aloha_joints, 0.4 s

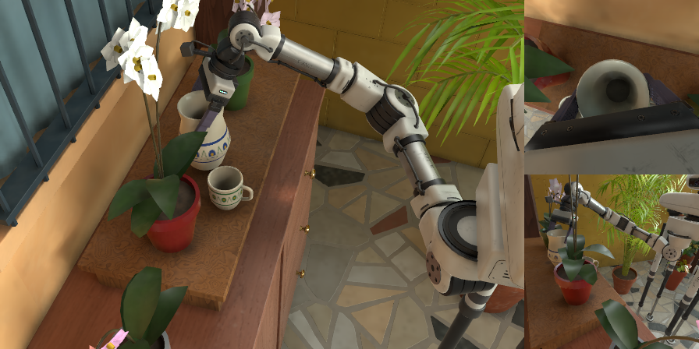R joints 67 101 -65 75 -77 88 -14, 827 -225 1179, 45 24 -86, 46 -89 -1, 103. Torso joints 641. Camera 463 645 1972, 16 -66 -73, -97 -24 0
[1.165, 1.762, -1.126, 1.308, -1.344, 1.531, -0.238, 0.94, 0.641]

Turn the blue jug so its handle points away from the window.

[1.179, 1.763, -1.126, 1.356, -1.391, 1.514, -0.117, 0.85, 0.643]
